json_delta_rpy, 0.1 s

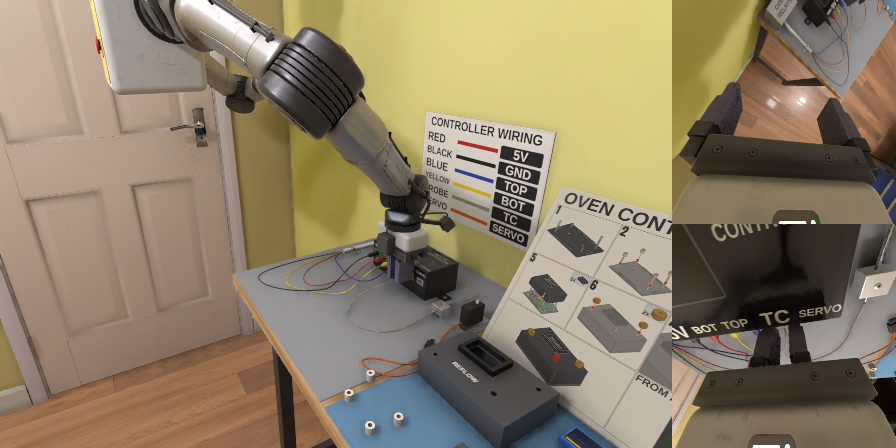R 349 -481 49, 0 0 -100, 0 -100 0, 14. L 424 -11 325, 11 -59 -80, -87 -45 21, 94. Base. Camera -116 -1053 460, 45 81 -38, 87 -49 -1

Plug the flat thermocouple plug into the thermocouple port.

{"right": {"position": {"x": 3.1, "y": 0.4, "z": 0.5}, "grip": 0.00}}
